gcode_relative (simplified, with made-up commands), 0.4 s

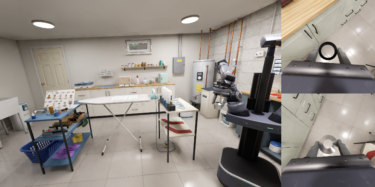R 459 -281 235, 49 -17 -86, -33 -94 0, 57. L 482 141 216, 55 -1 -84, -2 -100 0, 58. Base. Camera 1459 -188 543, -72 -65 -23, -66 75 -5

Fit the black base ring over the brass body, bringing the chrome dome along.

T1 G91 G1 X-0.6 Y0.4 Z0.4 A0.0 B0.0 C0.0 S52.0
T2 G91 G1 X-0.6 Y0.4 Z0.2 A0.0 B0.0 C0.0 S53.0
M100 (base) 64.8 -8.0 -4.5
